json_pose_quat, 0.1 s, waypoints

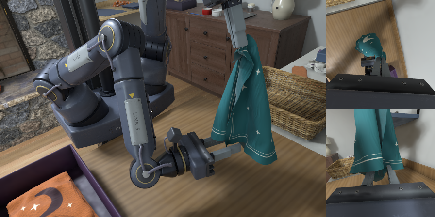R 585 49 144, 34 94 2, 94 -34 0, 33. L 584 51 401, 34 1 -94, 86 -40 31, 2. Base. Camera 860 -319 558, -69 46 -55, 60 79 -10
{"right": {"position": [0.585, 0.049, 0.144], "rotation": [0.411, -0.571, -0.402, -0.586], "gripper": 0.033}, "left": {"position": [0.584, 0.051, 0.401], "rotation": [0.091, 0.825, 0.539, 0.145], "gripper": 0.002}, "base": [0.000, 0.000, 0.000]}

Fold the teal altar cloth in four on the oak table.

{"right": {"position": [0.582, 0.041, 0.144], "rotation": [0.407, -0.576, -0.403, -0.583], "gripper": 0.012}, "left": {"rotation": [0.090, 0.825, 0.538, 0.146]}}
